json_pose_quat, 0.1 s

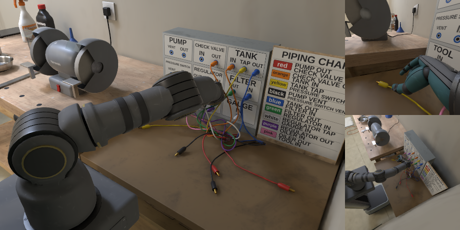R 536 125 60, -51 50 -70, 62 78 10, 17, tips 13 19 105, 13 60 105, 5 36 62. Base. Camera -118 -407 550, 69 51 -51, 59 -81 -1
{"arm": {"position": [0.536, 0.125, 0.060], "rotation": [0.347, -0.287, -0.877, -0.169], "gripper": 0.017, "thumb": [0.013, 0.019, 0.105], "index": [0.013, 0.060, 0.105], "middle": [0.005, 0.036, 0.062]}, "base": [0.000, 0.000, 0.000]}

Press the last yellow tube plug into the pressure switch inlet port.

{"arm": {"position": [0.535, 0.126, 0.059], "rotation": [0.347, -0.288, -0.877, -0.170], "middle": [0.005, 0.036, 0.063]}}
